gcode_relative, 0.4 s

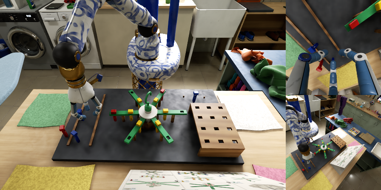R 552 -236 126, 0 0 -100, 91 42 0, 32, tips 0 -24 146, 21 12 147, -21 12 147. Base. Camera 967 -8 614, -73 -2 -69, -2 100 -1

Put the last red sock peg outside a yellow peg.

G91 G1 X33.7 Y-81.2 Z-9.2 A0.5 B-0.2 C-8.0 S31.7
